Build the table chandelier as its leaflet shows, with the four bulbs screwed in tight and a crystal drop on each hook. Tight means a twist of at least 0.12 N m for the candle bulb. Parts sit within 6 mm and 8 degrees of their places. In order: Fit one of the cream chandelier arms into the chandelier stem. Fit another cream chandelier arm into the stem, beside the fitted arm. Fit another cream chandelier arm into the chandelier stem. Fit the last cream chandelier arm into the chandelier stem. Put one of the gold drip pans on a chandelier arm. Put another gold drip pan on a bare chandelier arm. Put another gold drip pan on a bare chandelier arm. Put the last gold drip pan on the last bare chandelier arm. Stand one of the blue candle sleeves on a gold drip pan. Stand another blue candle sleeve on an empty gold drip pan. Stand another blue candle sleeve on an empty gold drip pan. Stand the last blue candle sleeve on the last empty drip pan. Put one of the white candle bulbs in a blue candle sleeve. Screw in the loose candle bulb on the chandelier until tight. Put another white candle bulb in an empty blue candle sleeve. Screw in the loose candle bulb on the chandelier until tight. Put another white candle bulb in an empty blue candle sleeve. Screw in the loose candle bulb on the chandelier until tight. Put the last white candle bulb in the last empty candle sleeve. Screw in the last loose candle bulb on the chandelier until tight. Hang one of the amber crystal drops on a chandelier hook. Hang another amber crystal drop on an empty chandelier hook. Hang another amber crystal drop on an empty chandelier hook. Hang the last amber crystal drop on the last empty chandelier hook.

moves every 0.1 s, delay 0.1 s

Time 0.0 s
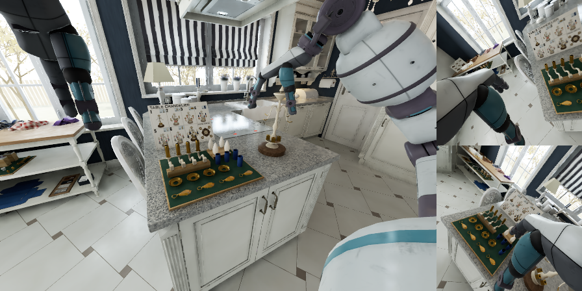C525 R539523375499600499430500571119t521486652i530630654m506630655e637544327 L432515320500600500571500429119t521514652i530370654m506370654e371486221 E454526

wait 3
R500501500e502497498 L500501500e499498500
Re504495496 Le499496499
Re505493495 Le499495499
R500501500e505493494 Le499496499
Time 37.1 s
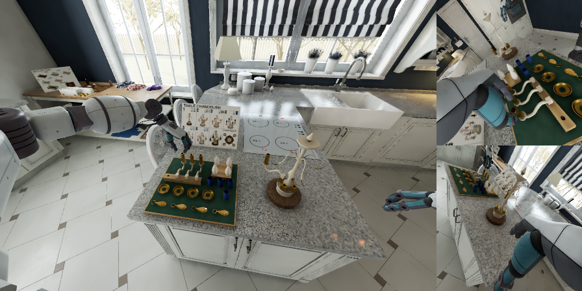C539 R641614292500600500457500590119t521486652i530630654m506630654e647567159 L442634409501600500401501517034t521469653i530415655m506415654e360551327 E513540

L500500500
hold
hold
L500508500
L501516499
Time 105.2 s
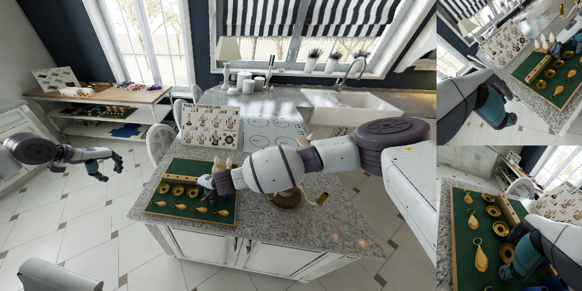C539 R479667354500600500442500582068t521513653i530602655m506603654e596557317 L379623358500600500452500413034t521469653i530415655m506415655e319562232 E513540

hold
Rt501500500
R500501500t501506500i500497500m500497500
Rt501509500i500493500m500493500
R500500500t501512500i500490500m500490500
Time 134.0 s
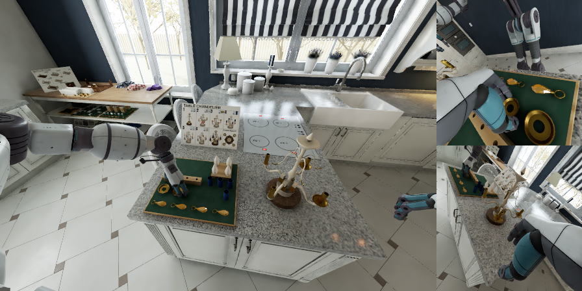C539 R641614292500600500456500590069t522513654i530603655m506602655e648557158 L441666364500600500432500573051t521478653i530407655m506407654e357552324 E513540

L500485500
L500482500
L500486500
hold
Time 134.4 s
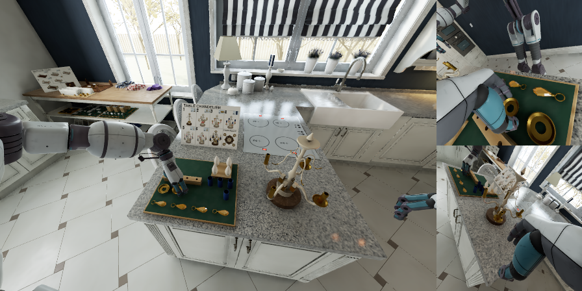C539 R641614292500600500456500590069t522513654i530603655m506602655e648557158 L441660364500600500432500573051t521478653i530407655m506407654e355550323 E513540

hold
hold
hold
L507493501500499500500
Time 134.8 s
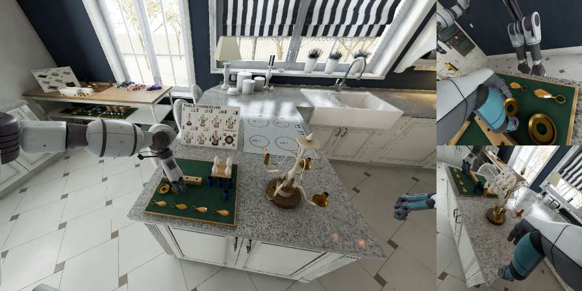C539 R641614292500600500456500590069t522513654i530603655m506602655e648557158 L441660364500600500432500573051t521478653i530407655m506407654e355550323 E513540

L516486501500498500500e504493505
L528478503500495500500e508489508
L537475503500493500500e510489510
L546468506500490500500e513488512
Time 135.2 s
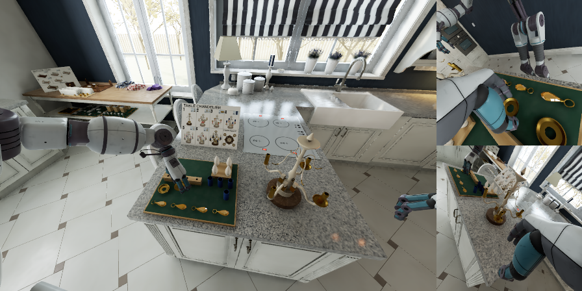C539 R641613292500600500456500590069t522513654i530603655m506602655e648557158 L451652365500600500427500569051t522478653i530407655m506407654e358546325 E513540

L551467506500488500500e515487514
L555465509500486499500e518485515
L556465510500485499500e521483517
L557465511500486500500e525482519
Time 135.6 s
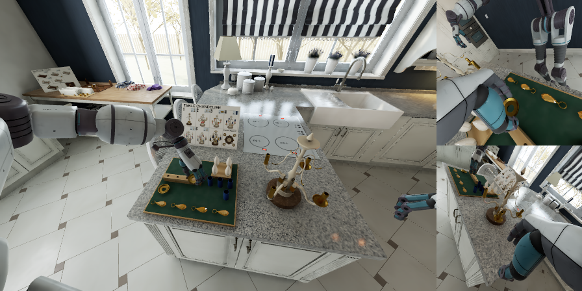C539 R641614292500600500456500590069t522513654i530603655m506602655e648557158 L470640367500600500417500556051t522478653i530407655m506407654e366540332 E513540

L557466512500488500500e529481520
L557467516501491499500e534482521
L557469519501494499500e539484523
L557474520e544488524
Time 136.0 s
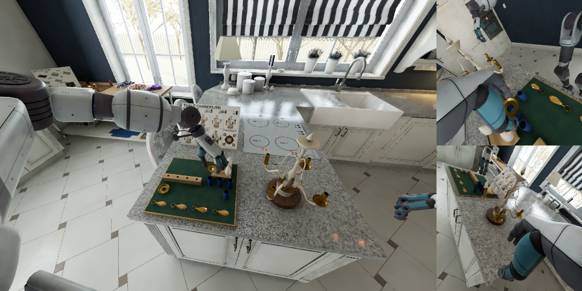C539 R641614292500600500456500590069t522513653i530603655m506602655e648557158 L496625373499600500409500543051t522478653i530407655m506407654e380533341 E513540

L558477523e549491524
L560479525e553493523
L561486524e556498522
L562493522e558502520
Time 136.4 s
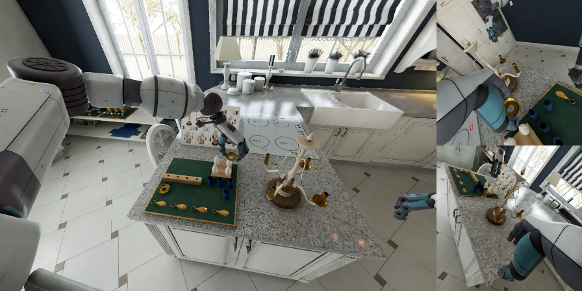C539 R641614292500600500456500590069t522513654i530603655m506602655e648557158 L520617381500600499409500542051t522478653i530407655m506407654e402530350 E513540

L562496522e560504517
L563500521e562508514
L562503520e562511511
L557506517e558512507
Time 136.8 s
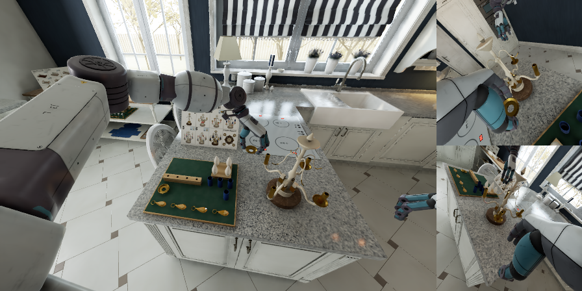C539 R641613292500600500456500590069t522513654i530603655m506602655e648557157 L543615388500600499409500542051t522478653i530407655m506407654e428533355 E513540

L549508514e552513504
L537509510e540511501
L526509507
L513506504
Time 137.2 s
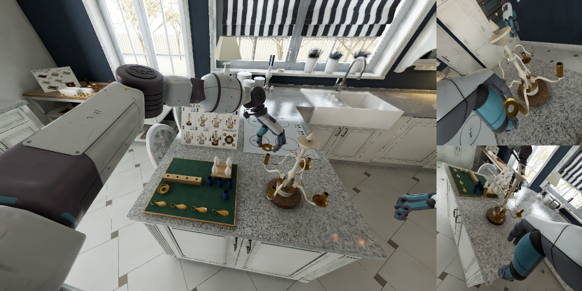C539 R641614292500600500456500590069t522513654i530603655m506602655e647557158 L562619393500600499409500542051t522478653i530407655m506407654e446538356 E513540

hold
L499500501
hold
hold
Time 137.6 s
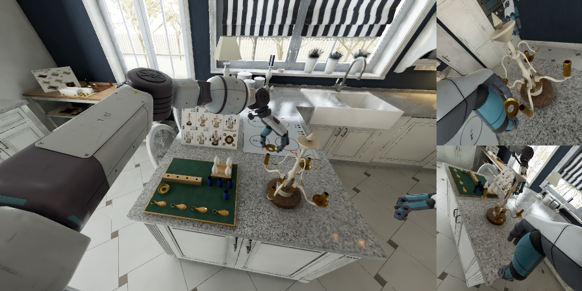C539 R641614292500600500456500590069t522513654i530603655m506602655e648557158 L564619394500600500409500542051t522478653i530407655m506407654e447539356 E513540

hold
hold
hold
L496502494499499499500
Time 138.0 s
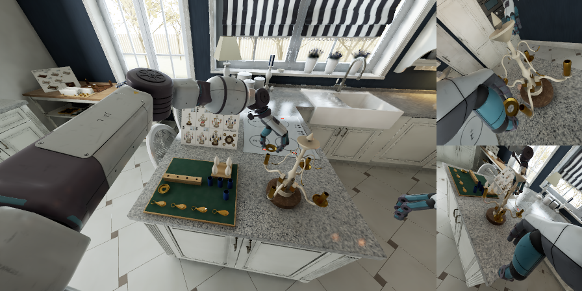C539 R641614292500600500456500590069t522513654i530603655m506602655e648557158 L563619394500600500409500542051t522478653i530407655m506407654e447539356 E513540

L492504489497499498500
L490506486497500498500
L491506488497500498500
L495507493e493503500
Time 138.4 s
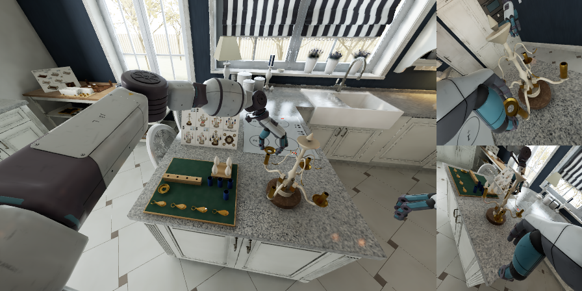C539 R641614292500600500456500590069t522513654i530603655m506602655e648557158 L561621390502600497409503541051t522478653i530407655m506407654e441540356 E513540

L499509497e499503500
L501509499e502504500
L501509500e501505501
L500505500e501503500
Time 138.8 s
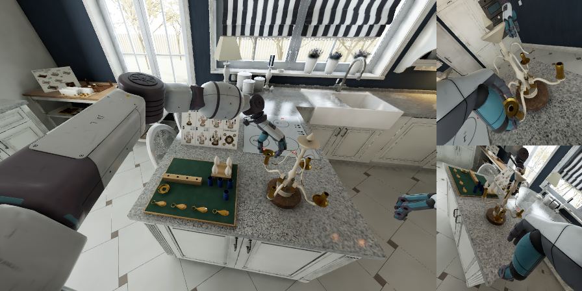C539 R641614292500600500456500590069t522513654i530603655m506602655e648557158 L560625388503600496409504541051t522478653i530407655m506407654e440542356 E513540

Le501501500
hold
hold
hold
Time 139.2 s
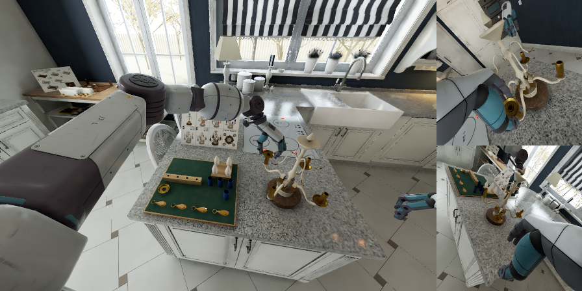C539 R641614292500600500456500590069t522513654i530603655m506602655e648557158 L560625388503600496409504541051t522478653i530407655m506407654e441542356 E513540

hold
hold
L500500501
hold
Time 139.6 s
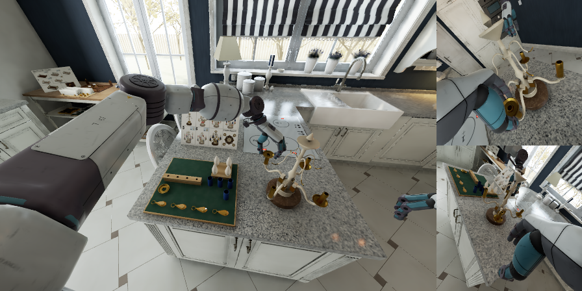C539 R641614292500600500456500590069t522513654i530603655m506602655e648557158 L560625388503600496409504541051t522478653i530407655m506407654e441542356 E513540

hold
hold
L501510500
L501520499
L500528499
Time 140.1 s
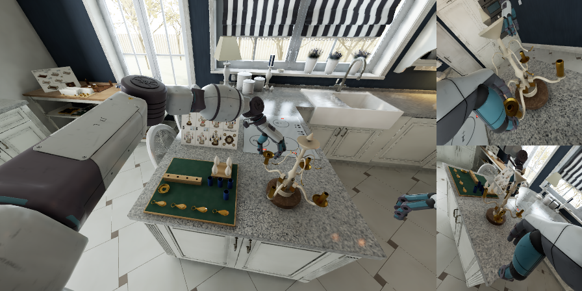C539 R641614292500600500456500590069t522513654i530603655m506602655e648557158 L560629389503600496409504541051t522478653i530407655m506407654e442545356 E513540

L500525500e504513500
L501520500e505509500
L501515500e504508500
L500510499e501506500
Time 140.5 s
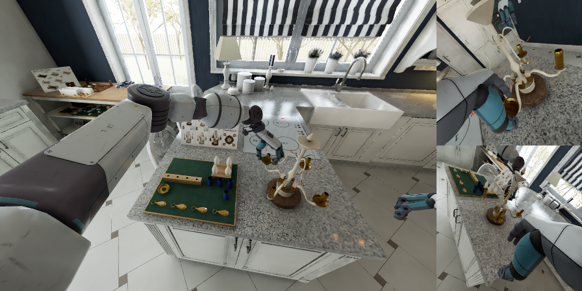C539 R641614292500600500456500590069t522513654i530603655m506602655e648557158 L560638388503600496409504541051t522479653i530407655m506408654e443550356 E513540

hold
hold
hold
hold
hold
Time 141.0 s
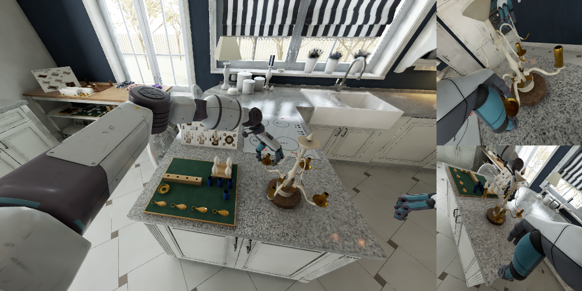C539 R641614292500600500456500590069t522513654i530603655m506602655e648557158 L560639388503600496409504541051t522479653i530407655m506408654e443550356 E513540

Lt500495499i499504499
Lt500498500i500501500m500501500
Lt500501500i500499500m500499500
hold
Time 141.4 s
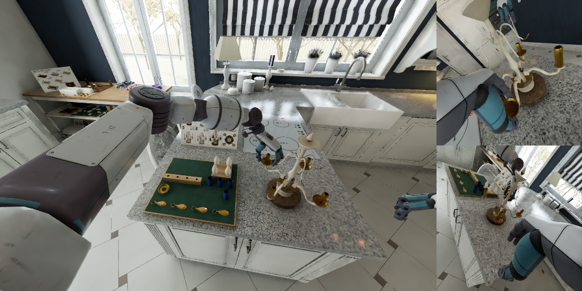C539 R641614292500600500456500590069t522513654i530603655m506602655e648557158 L560639388503600496409504541052t521480653i530406655m506407655e443550356 E513540

Li500499500m500498500
Lt500501500i500499500
Lt500503500i500497500m500497500
Lt500507500i500493500m500493500
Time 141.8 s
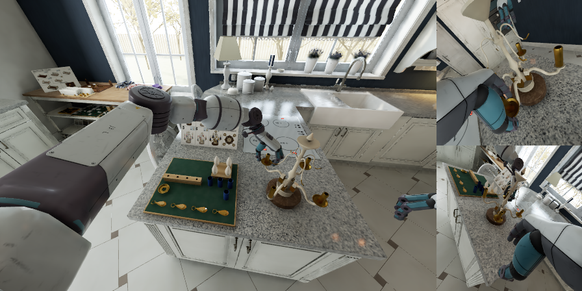C539 R641614292500600500456500590069t522513654i530603655m506602655e648557158 L560639388503600496409504541056t521481653i530405655m506405655e443550356 E513540

Lt500507500i500492500m500492500
Lt500504500
Li500498500
hold
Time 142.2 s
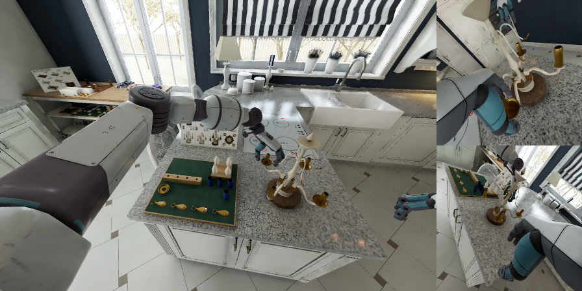C539 R641614292500600500456500590069t522513654i530603655m506602655e648557158 L560639388503600496409504541069t521487653i530397655m505397655e443550356 E513540

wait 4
L500501500
hold
hold
hold
L499489500
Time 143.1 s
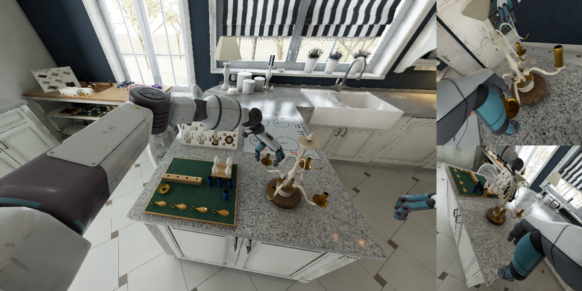C539 R641614292500600500456500590069t522513654i530603655m506602655e648557158 L560639388503600496409504541069t521487653i530397655m505397655e443550356 E513540

L499476500
L498462500500499500500e492474500
L497458497500498500500e490470500
L491460496500497500500e483470499
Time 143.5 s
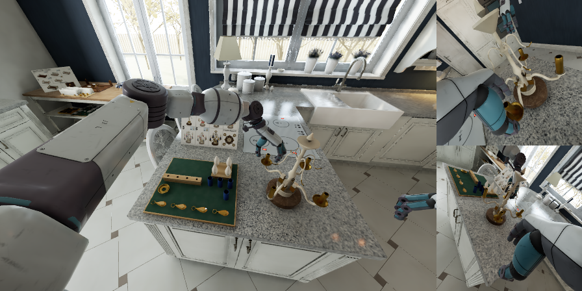C539 R641614292500600500456500590069t522513654i530603655m506602655e648557157 L560626388503600496408504540069t521487653i530397655m506397655e440542356 E513540

L484469494500496501500
L472479493500496501500
L461486491500496500500e457482494
L447495488500494500500e445485491
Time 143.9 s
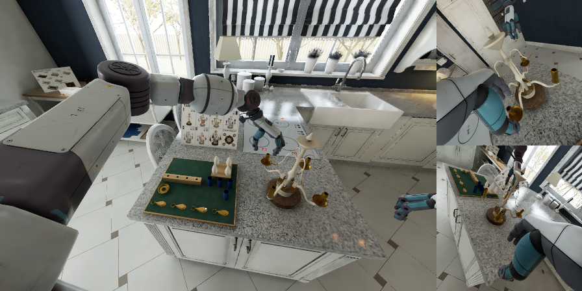C539 R641614292499600500456500590069t522513654i530603655m506602655e647557157 L549617385502600497406503535069t521487653i530397655m506397655e427533355 E513540

L438501487500493501500e438485487
L432509486499492501500e435490483
L431512486499491501500e436492479
L431514487500490501500e438493476
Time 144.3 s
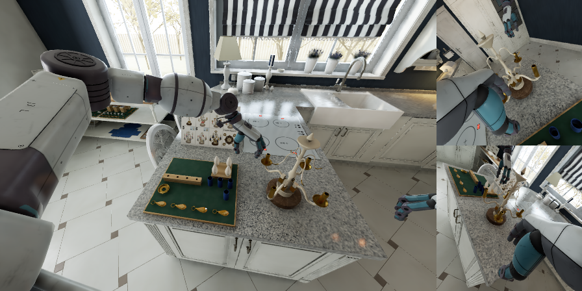C539 R641613292500600500456499590069t522513654i530603655m506602655e648557157 L523619380502600498403502524069t521487653i530397655m506397655e401527349 E513540

L432518488500490502500e442496474
L432521488500490502500e445500472
L433520489500490501500e445504469
L433522489500490501500e443516465
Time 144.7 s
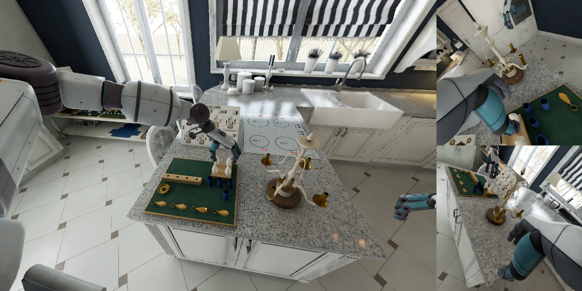C539 R641614292500600500456499590069t522513654i530603655m506602655e648557157 L495626377501600499400501509069t521487653i530397655m506397655e377527338 E513540

L433525489500490501500e442528461
L433523490500490501500e445528457
L433526489500490501500e451522456
L435527490500491500500e454524453
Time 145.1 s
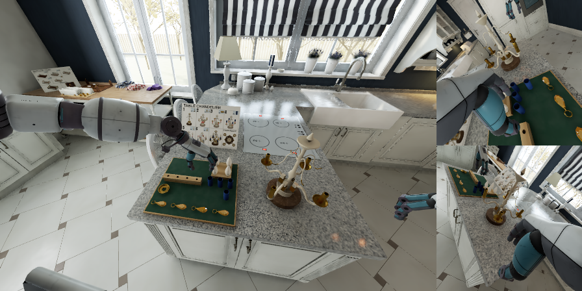C539 R641614292500600500456500590069t522513654i530603655m506602655e648557157 L468637373500600499400500495069t521487653i530397655m506397655e354537321 E513540

L435526490500491500500e458524451
L434527490500492501500e463519452
L435527490500493501500e469513455
L441526491500494501500e475511460
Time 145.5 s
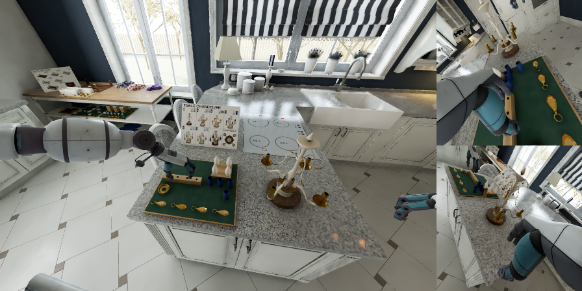C539 R641613292500600500456500590069t522513654i530603655m506602655e648557157 L438649369501600500402501483069t521487653i530397655m506397655e338545302 E513540

L447524493500495501500e481508466
L459521494500496501500e487506475
L471515496e492503484
L485510497500499500500
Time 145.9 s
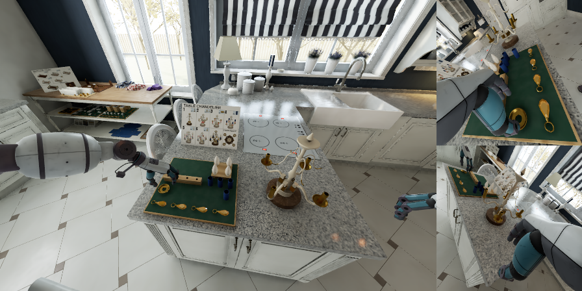C539 R641614292500600500456500590069t522513654i530603655m506602655e648557158 L424656367500600500402500478069t521487653i530397655m506397655e332548291 E513540

hold
hold
hold
hold
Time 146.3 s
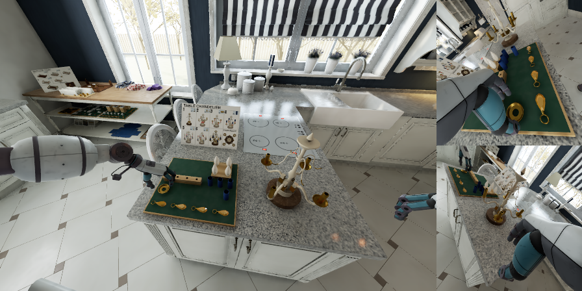C539 R641614292500600500456500590069t522513654i530603655m506602655e648557157 L422657367500600500403500478069t521487653i530397655m506397655e331548290 E513540

L500508501
L500516501
L500520501
L500517501
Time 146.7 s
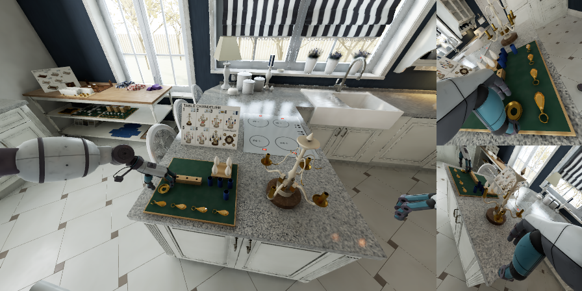C539 R641614292500600500456500590069t522513654i530603655m506602655e648557157 L422663367500600500403500478069t521487653i530397655m506397655e332549293 E513540

L500514500
L501510500
hold
L500502500
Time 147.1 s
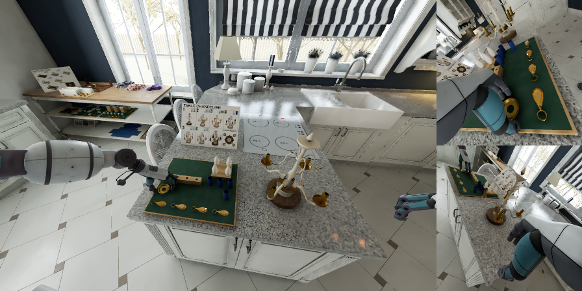C539 R641614292500600500456500590069t522513654i530603655m506602655e648557157 L422666367500600500403500478069t521487653i530397655m506397654e333551295 E513540

hold
hold
Lt500495500i499503500m500504500
Lt500492500i499506500m500507500
Lt500489500i500510500m500510500
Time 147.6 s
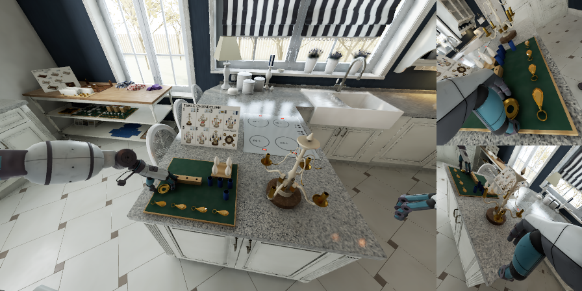C539 R641614292500600500456500590069t522513654i530603655m506602655e648557158 L422666367501600500403501478063t521483653i530399655m506401655e333551294 E513540

Lt500489500i500512500m500511500
Lt500490500i500512500m500511500
Lt500501500i500501500m500501500
Lt500497499i500502499
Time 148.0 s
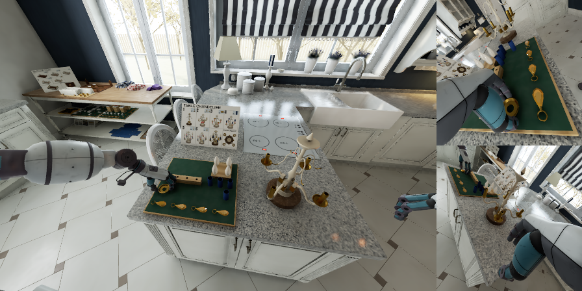C539 R641614292500600500456500590069t522513654i530603655m506602655e648557158 L422666367501600500403501478052t521480654i530407655m505408655e333551295 E513540

Lt500493499i500503499m501500499
hold
Lt500492499i500506499m500503499
Lm500504499
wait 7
L499499500
